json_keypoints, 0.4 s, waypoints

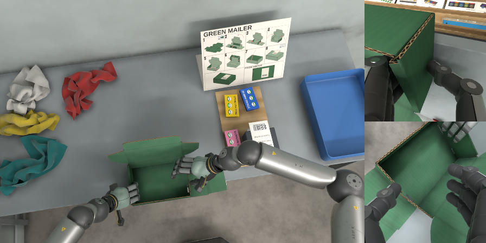R 525 62 132, -1 62 -78, 54 66 52, 64, tips 0 -44 145, 23 38 147, 0 38 147, -23 38 147. L 523 273 36, 32 -37 -87, 13 93 -35, 5, tips 0 10 143, 23 -12 146, 0 -13 147, -23 -13 146. Base. Camera 349 106 1302, 31 -6 -95, -17 -99 0
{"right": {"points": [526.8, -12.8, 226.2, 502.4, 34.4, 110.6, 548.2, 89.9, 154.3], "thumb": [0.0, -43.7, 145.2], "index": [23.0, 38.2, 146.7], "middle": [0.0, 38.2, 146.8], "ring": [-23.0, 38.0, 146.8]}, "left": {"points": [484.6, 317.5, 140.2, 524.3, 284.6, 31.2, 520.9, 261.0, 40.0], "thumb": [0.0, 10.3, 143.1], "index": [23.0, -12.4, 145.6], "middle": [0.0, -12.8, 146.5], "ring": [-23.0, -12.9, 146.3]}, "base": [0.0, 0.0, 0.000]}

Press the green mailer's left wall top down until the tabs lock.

{"right": {"points": [549.5, 105.0, 234.1, 545.4, 121.6, 108.4, 557.9, 194.4, 144.5], "thumb": [0.0, -40.7, 145.0], "index": [23.0, 39.3, 146.6], "middle": [0.0, 39.3, 146.7], "ring": [-23.0, 39.2, 146.7]}, "left": {"points": [484.8, 318.1, 139.8, 524.1, 282.5, 31.7, 521.4, 263.9, 38.7], "thumb": [0.0, 1.3, 139.1], "index": [23.0, -6.1, 143.2], "middle": [0.0, -9.0, 144.9], "ring": [-23.0, -6.9, 144.0]}, "base": [0.0, -0.1, 0.000]}
